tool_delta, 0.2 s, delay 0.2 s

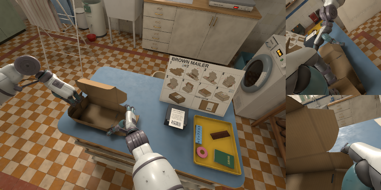R -119 695 355, -71 65 27, 40 5 91, 119, tips 20 -36 136, 30 154 136, 6 152 139. L -350 602 403, 2 100 7, -97 0 25, 0, tips 22 -49 152, 30 -66 154, 6 -68 155. Base. Camera 730, 4 79 61, 100 -5 0

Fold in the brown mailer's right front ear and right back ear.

R476506485504497489500t501491493i500506495m500509492 L501498504501500500500t505479492i499513495m501513493 B500500500
